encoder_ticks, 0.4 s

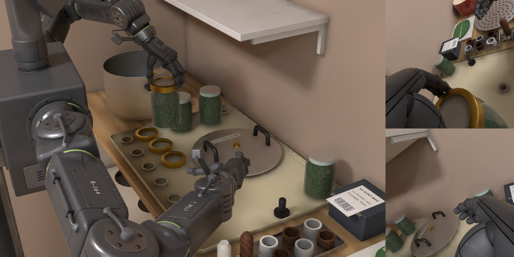R joints 98 94 -121 137 -24 11 171, 374 -161 224, -9 93 -34, 100 9 -1, 81, tips 12 -19 99, 18 98 99, 4 98 100, -10 99 97, -23 94 81. L joints 118 73 -98 140 94 -61 26, 375 160 285, 0 0 -100, -71 71 0, 68, tips 13 0 105, 20 -80 106, 5 -80 105, -9 -36 47, -18 -35 43. Torso joints 794. Base. Camera -1 -1022 832, 31 82 -49, 93 -37 -3
3165,3117,669,3604,1772,2172,3998,81,12,-19,99,18,98,99,4,98,100,-10,99,97,-23,94,81,3389,2874,928,3641,3115,1350,2344,68,13,0,105,20,-80,106,5,-80,105,-9,-36,47,-18,-35,43,794,0,0,2048

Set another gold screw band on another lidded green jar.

3165,3117,668,3604,1773,2173,3996,81,12,-19,99,18,98,99,4,98,100,-10,99,97,-24,96,79,3391,2873,930,3640,3119,1348,2344,53,15,-38,101,17,-59,105,5,-61,103,-9,-36,47,-18,-34,44,794,-2,16,2057
